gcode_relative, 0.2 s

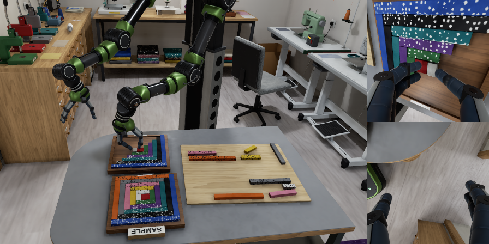R 685 -99 97, 20 2 -98, 96 -22 19, 126, tips 0 -75 146, 12 74 147, -12 74 147. L 609 211 55, -26 23 -94, 70 -62 -34, 24, tips 0 21 146, 12 -20 146, -12 -20 147. Base. Camera 1271 1047 828, -65 -55 -52, -67 75 4

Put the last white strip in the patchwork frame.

T2 G91 G1 X-14.2 Y29.7 Z11.7 A-0.6 B-0.8 C4.3 S25.1
T2 M100 (index) 0.0 -1.3 0.1
